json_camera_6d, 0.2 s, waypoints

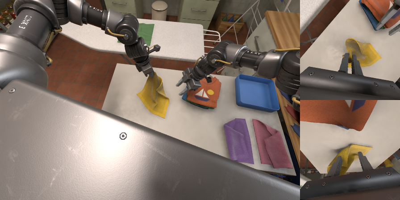R 169 -62 732, -44 46 77, 19 88 -42, 49. L 5 -145 715, 30 32 90, 34 85 -41, 11. Base. Camera 1529, 0 -44 -90
{"right": {"position": [0.169, -0.062, 0.732], "rotation": [0.879, 0.035, 0.475, 0.194, 0.885, -0.424], "gripper": 0.049}, "left": {"position": [0.005, -0.145, 0.715], "rotation": [0.893, -0.427, -0.141, 0.340, 0.846, -0.411], "gripper": 0.011}, "base": [0.000, 0.000, 0.000]}

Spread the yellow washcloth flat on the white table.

{"right": {"position": [0.148, -0.061, 0.733], "rotation": [0.857, 0.021, 0.515, 0.182, 0.922, -0.341], "gripper": 0.052}, "left": {"position": [0.005, -0.145, 0.715], "rotation": [0.893, -0.427, -0.141, 0.340, 0.846, -0.411], "gripper": 0.006}, "base": [0.000, 0.000, 0.000]}
